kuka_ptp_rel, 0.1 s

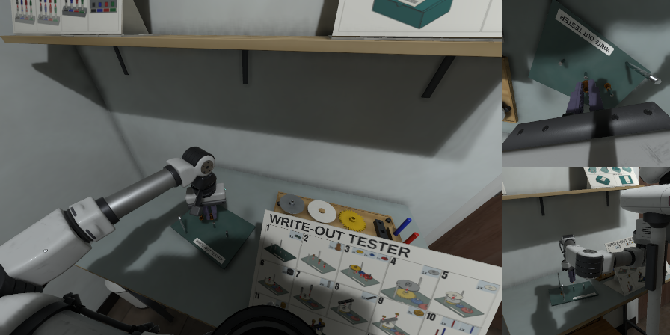R joints -94 99 85 124 80 89 130, 579 208 986, 0 0 -100, -35 94 0, 11. Torso joints 671. Base. Camera 255 15 1474, 77 14 -63, 17 -98 0

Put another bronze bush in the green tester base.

PTP_REL {A1 -0.15, A2 -0.54, A3 0.77, A4 0.60, A5 1.21, A6 -0.81, A7 0.17}
GRIP(7.9)
